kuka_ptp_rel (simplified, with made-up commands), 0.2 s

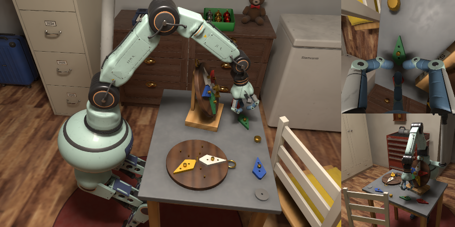R joints -10 23 95 -4 36 -150, 548 97 80, 25 4 -97, -92 31 -22, 23, tips 0 -20 132, 17 10 132, -17 9 132. Torso joints 162. Base. Camera 289 -855 828, -6 77 -64, 100 7 0

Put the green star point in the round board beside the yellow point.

PTP_REL {A1 0.28, A2 3.45, A3 -4.67, A4 0.95, A5 4.98, A6 -1.02}
GRIP(23.1)
